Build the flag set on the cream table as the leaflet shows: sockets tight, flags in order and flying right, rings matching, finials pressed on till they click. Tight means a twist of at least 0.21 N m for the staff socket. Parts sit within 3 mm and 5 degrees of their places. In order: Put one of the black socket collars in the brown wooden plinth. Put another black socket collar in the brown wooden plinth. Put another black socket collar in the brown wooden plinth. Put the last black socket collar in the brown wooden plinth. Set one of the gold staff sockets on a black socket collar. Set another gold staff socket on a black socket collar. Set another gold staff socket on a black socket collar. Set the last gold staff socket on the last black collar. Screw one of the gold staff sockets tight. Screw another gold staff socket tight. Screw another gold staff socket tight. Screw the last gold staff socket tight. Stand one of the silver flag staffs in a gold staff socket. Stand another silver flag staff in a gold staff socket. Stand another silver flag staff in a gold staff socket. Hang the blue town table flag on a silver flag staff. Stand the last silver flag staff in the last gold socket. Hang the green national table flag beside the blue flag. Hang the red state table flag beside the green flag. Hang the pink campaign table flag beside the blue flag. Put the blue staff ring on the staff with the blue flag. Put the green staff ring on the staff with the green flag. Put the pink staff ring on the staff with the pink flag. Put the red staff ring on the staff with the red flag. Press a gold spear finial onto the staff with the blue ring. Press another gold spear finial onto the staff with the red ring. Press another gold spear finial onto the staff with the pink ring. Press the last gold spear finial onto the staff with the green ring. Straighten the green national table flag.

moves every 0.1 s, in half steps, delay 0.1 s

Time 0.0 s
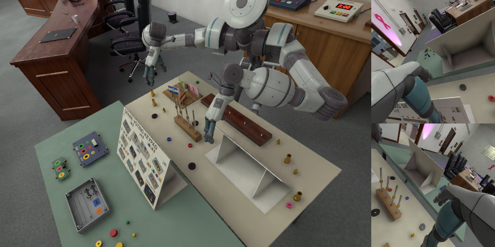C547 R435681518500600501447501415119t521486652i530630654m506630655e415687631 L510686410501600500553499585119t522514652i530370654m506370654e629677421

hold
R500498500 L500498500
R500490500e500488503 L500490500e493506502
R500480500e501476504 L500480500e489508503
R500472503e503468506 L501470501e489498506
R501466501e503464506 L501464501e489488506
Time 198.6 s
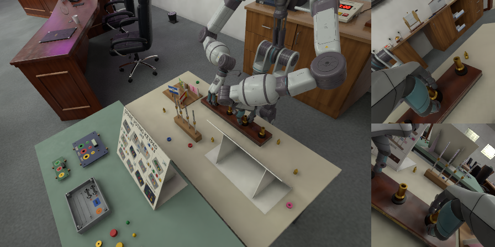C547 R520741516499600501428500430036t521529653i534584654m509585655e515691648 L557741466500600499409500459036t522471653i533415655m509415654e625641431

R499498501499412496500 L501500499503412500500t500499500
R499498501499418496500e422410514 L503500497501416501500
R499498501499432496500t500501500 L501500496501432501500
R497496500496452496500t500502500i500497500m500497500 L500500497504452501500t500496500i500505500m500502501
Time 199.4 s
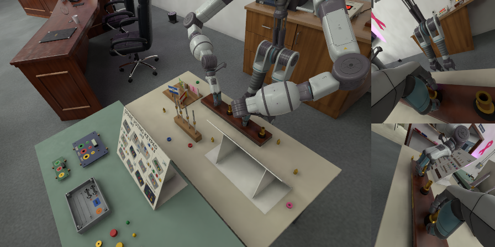C547 R519741517500600496505496400028t522533653i534582655m509582655e493667655 L557741466502600505471505404028t522466653i534419655m509417655e644644430

Rt501511498i499494499m499494498 Lt500495499i500502500m500503500
Rt501518495i499491498m499491497 L500500500t501485496i499506498m499506498
Rt502525492i499489497m499489496 Lt502474491i498512496m499511495
Rt503528490i498488496m500490496 Lt503472490i498512496m499511495
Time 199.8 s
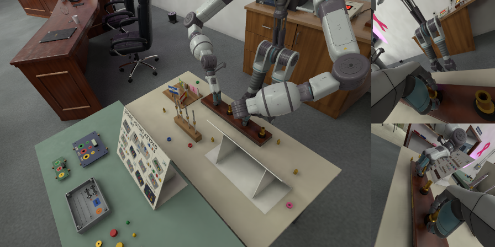C547 R519741517500600494505494400020t522537653i533578654m509577653e494667656 L557741466502600506471506405021t522463653i533422654m509422653e644644430

Rt503528490i498487496m500489496 Lt503472490i498513496m500510496
R500498497500504500500t503528490i498487496m500488496 L500500503500506500500i498514496
R500498497500514500500 L500500503500516500500
R500500497500524500500 L500500503500524500500
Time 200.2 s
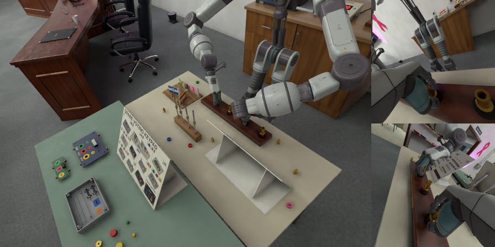C547 R519741517500600494504494400018t522538652i534576654m509576653e494668656 L557741466502600506469506405018t522461652i533423654m509424652e644645430

R500500497500528500500 L500500503500528500500
R500498497499530501500 L501500501500530500500e469496500
R500498497499530501500 L501500501499530499500
R500500497499530501500 L501500501499530499500
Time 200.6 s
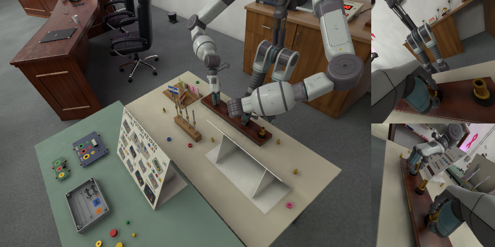C547 R519740517499600494485494401017t520538652i534575654m510576654e500674657 L557741466502600505452506412017t524461652i533423654m509424652e639645430

R500500497499530501500 L501500501499530499500t498473490
R500498497500524500500t508529490m499488494 L501500501501526499500
R500498497501514501500 L500500503501514499500
L500502503
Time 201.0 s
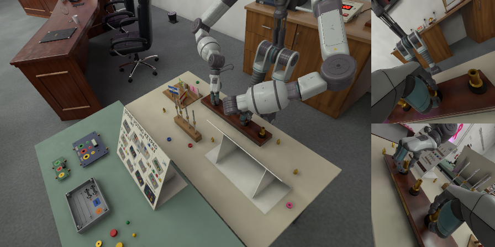C547 R519741517499600494466494406017t517538652i534575654m510576654e506681658 L557741466504600505436506423016t526461652i533424654m508424652e634645431

Rt510529490
Lt495474490m500508497
R500498497499506501500 L500502503500506500500
R500498497499516501500t511529490 L500502503500516500500
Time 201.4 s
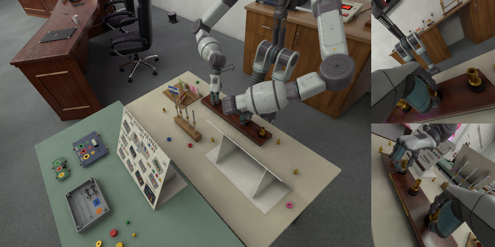C547 R519741517498600495464494407017t517538652i534575654m509575653e506681657 L557741466504600505435506425016t526461652i533424654m508424652e633645431

R500498497500520500500 L500502503500522500500
R500498497500514500500
Rt512529490i497488496 Lt493474490
hold
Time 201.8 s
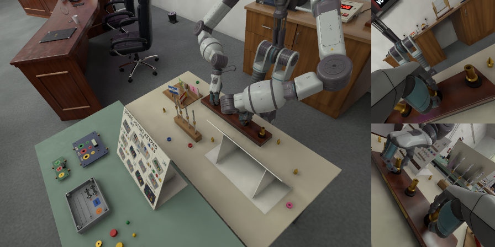C547 R519741517497600495455494411016t518538652i534575654m509574653e510685657 L557741466504600504427506431016t526461652i533424654m508424652e631645431

hold
R503498497500514500500 L501502504500514500500
R503498497500522500500t513529489i497487495e520522488 L501502504500524500500
R503498497499518501500 L500502503500518500500t492474490
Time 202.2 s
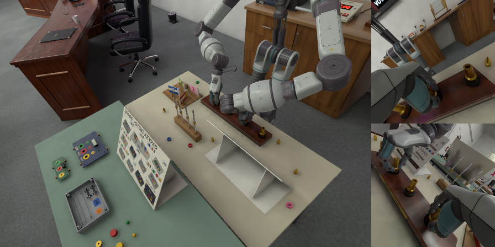C547 R519741517497600495450494414016t519538652i534576654m509574653e511686656 L557741466504600504424506436016t526461652i533424654m508424652e630645432

R501498496499508501500
hold
hold
R501498496500514500500 Lt491474490
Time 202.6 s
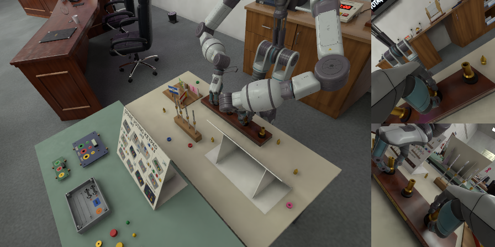C547 R519741517497600495446494416016t519538652i534576654m509574653e513688656 L557741466505600504421506439016t526461652i533424654m508424652e629645432

R501498496500524500500t513529489m499490496
R501498496500518500500
Lt490474490
R501498496
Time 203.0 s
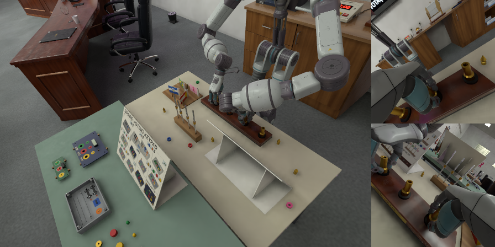C547 R519741517496600496438494422016t520538652i534576654m509574653e516690654 L557741466504600504421506439016t526461652i533424654m508424652e629645432

hold
R501498496499504501500 L501502504
R501498496499514501500
R501498496500524500500
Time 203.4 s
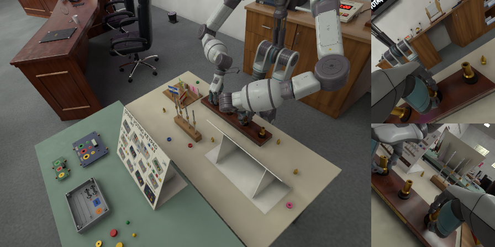C547 R519741517496600495437494423016t520538652i534576654m509574653e516691654 L557740466505600503421506439016t523461652i534424654m508424652e629645432

R501498496500518500500 Lt492474490m500508497
Rt514529489i497486495
hold
hold
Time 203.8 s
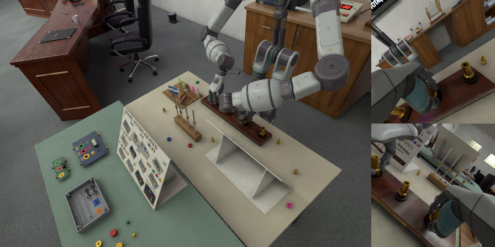C547 R519741517496600496430494428017t520538652i534576654m509575653e519694652 L557740466504600503421506439016t522461652i533424654m508424653e629645432

R499498496500504500500t506515496i498493498m500494498
Rt496500500i500501500m500499500
R500498497t496500500m500501500
Rt497500499i500501500
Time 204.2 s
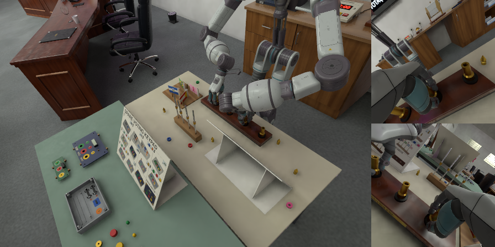C547 R519741517496600496430494429020t522535653i534577654m509575654e519694652 L557740466504600504421506439016t522461652i533424654m508424653e629645432

Ri500501500
Rt499501499i500502500m500501499
Rt499497500i500505500m500505500
Rt500496500i500506500m500509500
Rt501496500m500508501
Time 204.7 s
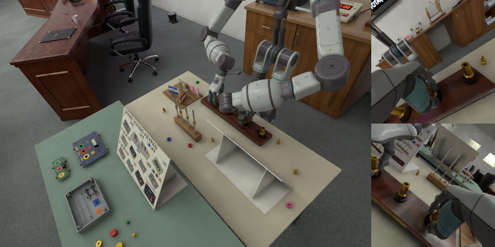C547 R519741517496600496429494430025t520534652i534579654m509578653e520694651 L557741466505600504421506439016t522461652i533424654m508424653e629645432

Rt501498501i500503501m500504501
R500492500
R500480500e487492499
R500458500t501501500
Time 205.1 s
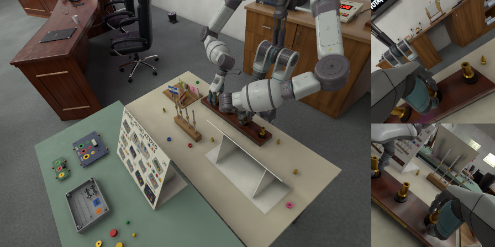C547 R519740517496600496429494430035t521530653i534585655m509586654e520694651 L557741466505600504421506439016t522461652i533424654m508424653e629645432

R499430501 Lt492474490
R500408500
R494396497e467480476
R486394495e459476468
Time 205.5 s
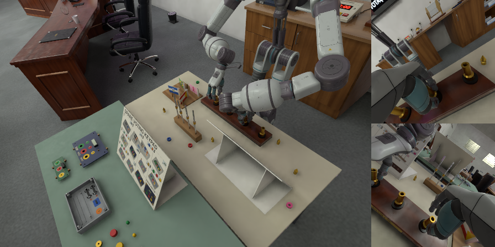C547 R519727517495600496429494430034t521531653i534585655m509586654e516692649 L557740466504600504421506439017t519461652i534424654m508424653e629645432

R474396489501498499500e456472462 Lt505477492i498513495m501507498
R462402482t500501500i500499500m500499500e454470458 L501504499499502499500t518480494i497515495m500510496
R447406474501496499500
R433420468503496497500
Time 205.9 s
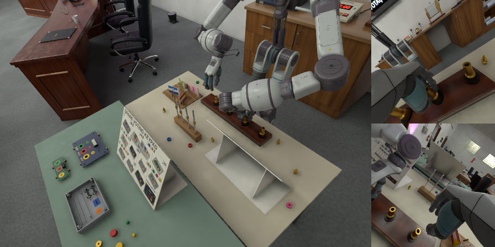C547 R514705515496600496430494429034t521531653i534585655m509585654e507686642 L557740467505600504420506440001t507449647i534425654m509428652e628645432

R422434463504496499500 Lt515482495i498516495m499508497
R413448457501496499500
R409462456501496499500e463460469 Lt515481494i497518494m499508497
R405474455501494499500
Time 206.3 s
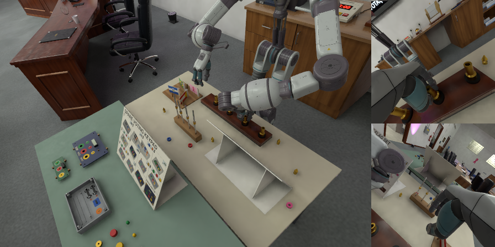C547 R498690507497600497432496427032t521532653i534584655m509585654e498678634 L556740467505600504420506440000t509448648i535424654m508431651e628645432

R400480453501494499500
R400488453501496499500 L503508491500500500500
R400490453501496499500
R405494455500494500500 Lt515480493i497519494m500508497
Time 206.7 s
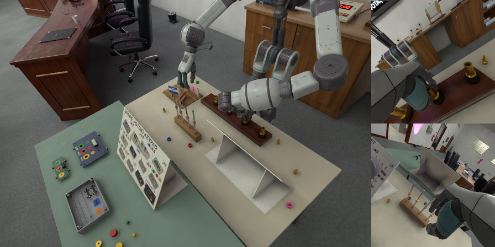C547 R478686498499600499435499424032t521532653i534584655m509585654e492671626 L556740467505600504420506440000t509448648i534424655m508432651e628645432

R410500457500496500500e481472468
R429512467500498500500
R457518478499498501500
R480518489
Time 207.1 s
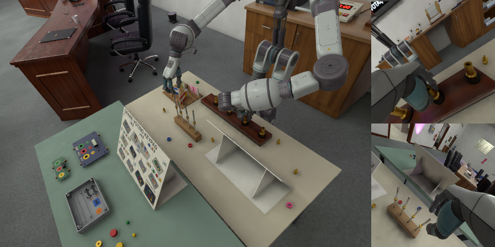C547 R459686490501600501437501422032t521532653i534584655m509585654e488665618 L556740467505600504420507440000t510448648i535425655m509432652e628645432

R493510496 Lt514479493i496520493m499509496
L504508490
hold
hold
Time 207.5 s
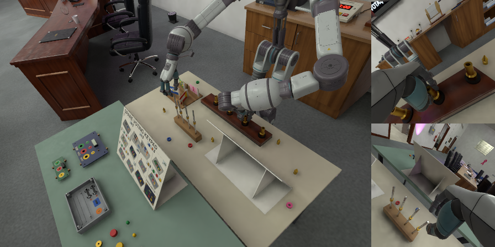C547 R457687489500600500438500422032t521532653i534584655m509585654e488665618 L556740467505600504420507440000t509448649i535425655m508433652e628645432

hold
hold
R500502494
hold
R501502496
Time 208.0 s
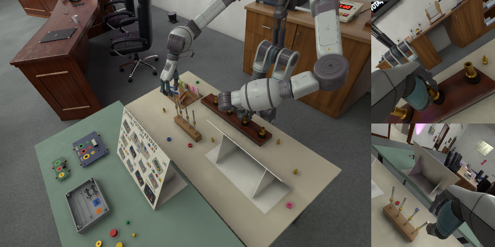C547 R457688488500600500438499422032t521532653i534584655m509585654e488665618 L556740467505600504420507440000t509448649i535425655m508433652e628645432

hold
hold
R500512500501500499500
R500526500
R500548500
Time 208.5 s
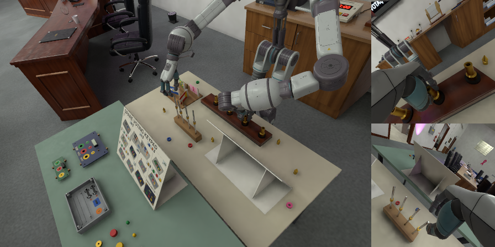C547 R457688489500600500438500422032t521532653i534584655m509585654e488666618 L556740467505600504420507440000t509448649i535425655m508433652e628645432

R500566497t500502500i500497500m500499500
R500578497t500505500i500495500m500496500
R500582497m500496500
R500580497t500501500i500498500m501500500
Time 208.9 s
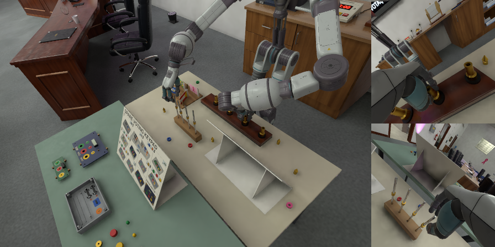C547 R457701489501600500438501422028t522534653i534581655m509583654e492670619 L556740467505600504420507440000t509448649i535425655m508433652e628645432

R501576499t500504499i500497499m500499499e516520507
R500556497t500501500i500500499m500499500
R500536497t500501500i500499500m500499500
R500518497t500504499i499498500m500498500
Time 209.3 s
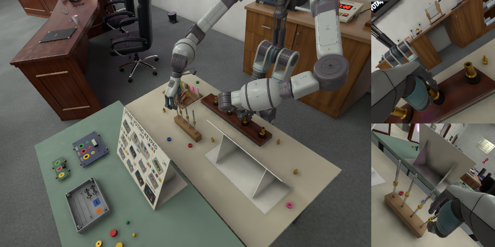C547 R457716489500600500438501422021t522538653i534578654m509581654e495675621 L556740467505600504420507440000t509448649i535425655m508433652e628645432

Rt501509498i499496499m500496499
Rt500498500i500502500m500499500
Rt499497501i501500501m500500501
Rt499499501i501498501m500497501
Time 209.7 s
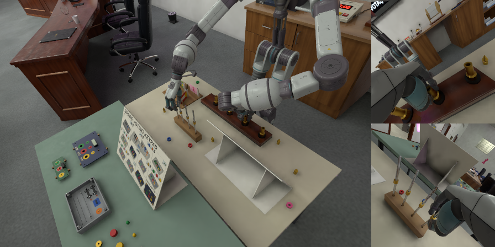C547 R457718489500600500438500422014t522542652i533576654m509578654e496676621 L556740467505600504420507440000t509448649i535425655m508433652e628645432

Ri500496500
Rt500504500i500494500m500495500
Rt500504500i500495500m500495500
Ri500494500m500495500
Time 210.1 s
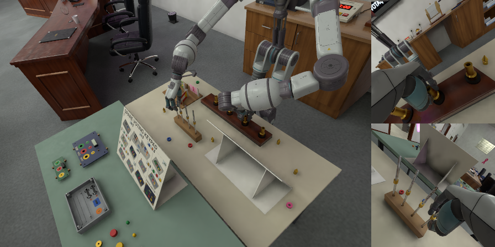C547 R457718489500600500438500422012t521541653i534573655m509575655e496676621 L556740467505600504420507440000t509448649i535425655m508433652e628645432

Rt500503501i500494500m500495500
Rt500499500i500498500m500499500
Rt501505499i499499499m500498499
Rt501510496i499498498m500497497
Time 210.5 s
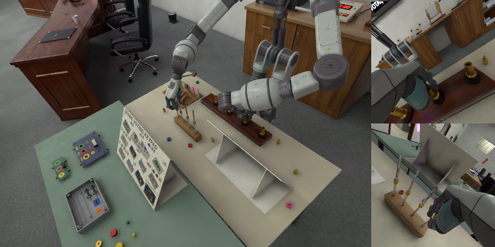C547 R457718489500600500438500422006t521542654i534568655m509571655e496676621 L556740467505600504420507440000t509448649i535425655m508433652e628645432

Rt501512496i499496498m500495497
Ri499495498
Ri499494498m499494498
Rt500510497
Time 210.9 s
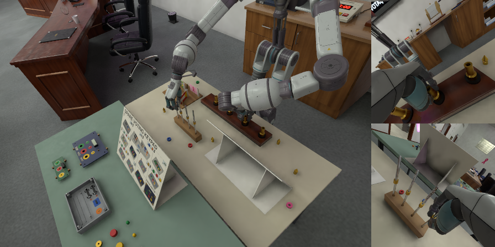C547 R457718489500600500438500422004t522545653i534568654m509571654e496676621 L556740467505600504420507440000t509448649i535425655m508433652e628645432

hold
R501498499i498496499 Li496518494m500509496
R501486499 Lt513488497i496513496m500503498
R500470497 Lt509506502i498500498m501491501
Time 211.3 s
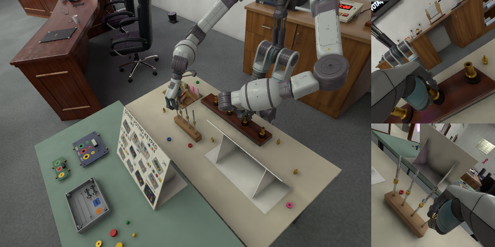C547 R457718489500600500438500422003t521545653i534567654m509570654e496676621 L556740467505600504420507440000t509448649i536425655m508433652e628645432

R500442497 Lt508519504i499491499m500483502
R506418500501498499500 Lt512522504i500490499
R524412510501494499500 Lt514523505i499491500m500491502
R547422521503488500500 Lt511512502i499497500m500497501
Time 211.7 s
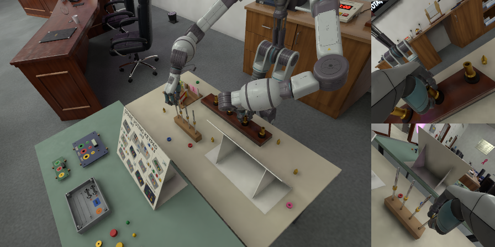C547 R457707489500600500438500422003t521545653i533567654m509570654e493672621 L556740467505600504420506440025t515463652i534417654m509418654e628645432

R570438534500482500500e486484537 Lt502502500
R587450543500478500500e492488548 L500496503t498497500i500501500
R598470551501474499500e499496552 L500484503t497496500
R603480549503474497500e504500551 L501468501
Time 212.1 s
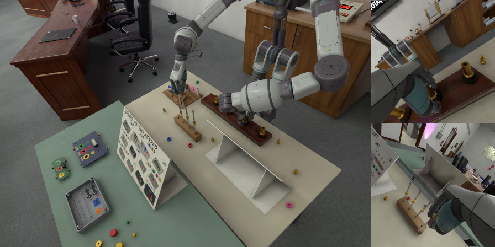C547 R471692495499600500448499415003t521545653i533567654m509570654e490669628 L557741466505600504420506440037t523472653i533414654m509415655e628645432

R605490549503474497500e505504549 L501444499e508470486
R605494549503472497500e506504548 L501426499e512462481
R605500549501472496500e508504547 L500416500497500503500e518460481
R603502549500474497500 L501420501494500506500e522464483
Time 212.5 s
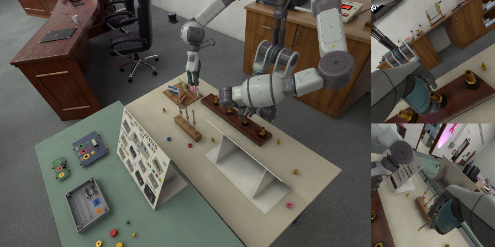C547 R493689506499600500465500406003t521545653i533567654m509570654e491670638 L557730466505600503420506440034t521470654i533415654m509415655e630639429

R594508547501476499500 L501438501496500507500e520472488
R581514540503480497500 L501460501499500504500e513482493
R556518526503486497500 L500480500
R531522514501492499500 L500496500500500500500
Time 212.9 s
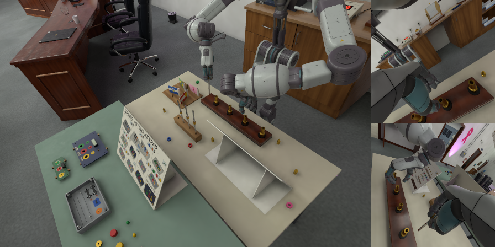C547 R512689515499600500481500402003t521545653i533567654m509570654e494671647 L557716466500600500420500440034t521470654i533415654m509415655e634633426

R511516503500496497500
R503506500
R500500500
L500500500
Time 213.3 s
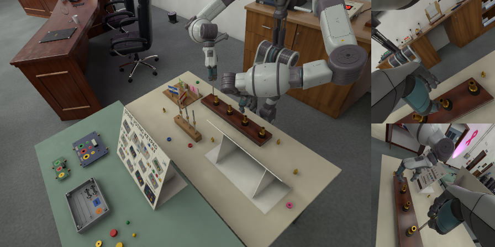C547 R516692517500600500485500401003t521545653i533567654m509570654e495672649 L557715466500600500420500440034t521470654i533415654m509415655e635633426

hold
hold
R499500501
R500500503
R500500503
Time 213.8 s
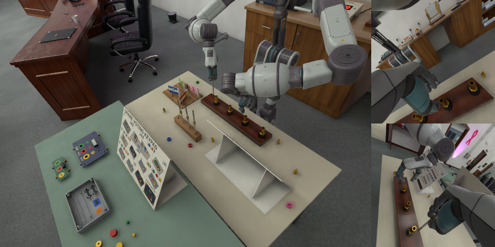C547 R516692517500600500485500401003t521545653i533567654m509570654e495672649 L557715466500600500420500440034t521470654i533415654m509415655e635633426

hold
hold
hold
R511504500497500500500
R523508502494500500500
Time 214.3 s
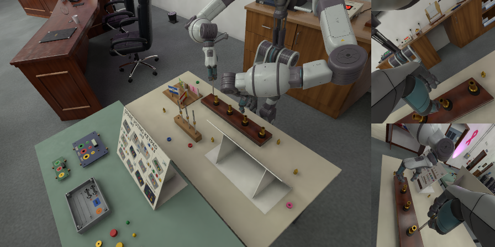C547 R516692517500600500485500401003t521545653i533567654m509570654e495672649 L557715466500600500420500440034t521470654i533415654m509415655e635633426

R523514502494500500500
R514516500
R506514497497500500500
R501512496t499510497i500496499
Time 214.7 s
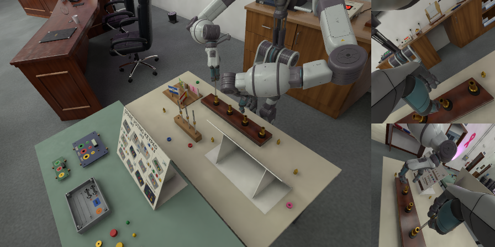C547 R520695517500600497485497401003t521545653i533567654m509570654e497674651 L557715466500600500420500440034t521470654i533415654m509415655e635633426

R499512499
R500508500
R501504501
hold
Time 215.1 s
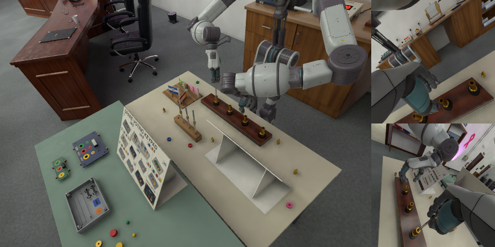C547 R520697517500600496485496401003t521545653i534566655m509571655e498675652 L557715466500600500420500440034t521470654i533415654m509415655e635633426

hold
hold
R500510500
R500524500
R500536500
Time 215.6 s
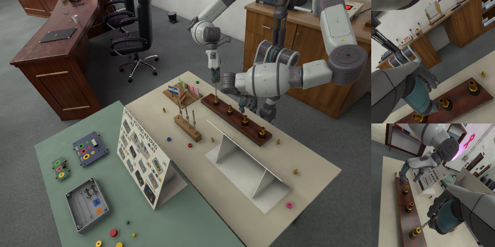C547 R520698517500600496485496401003t521545653i534566655m509571655e499675652 L557715466500600500420500440034t521470654i533415654m509415655e635632426

R500540500
R500534500
R501528501
R500518500
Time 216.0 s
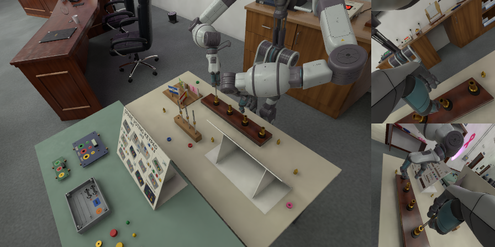C547 R520705517500600496485496401002t520545652i534566654m508571654e501677654 L557715466500600500420500440034t521470654i533415654m509415655e635632426

hold
hold
hold
L493496496500494500500t500499500i500501500m500501500
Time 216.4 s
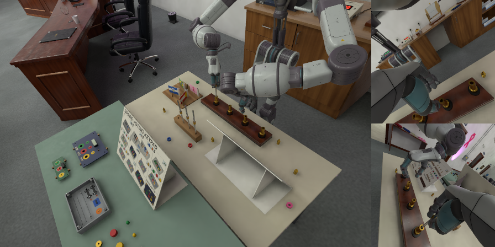C547 R520706517500600496485496401002t520545652i534566654m508571654e502678654 L557715466500600500420500440034t521470654i533415654m509415655e635633426

L487494490500488500500
L479490485500480500500
L471486481500474500500
L463482475500468500500
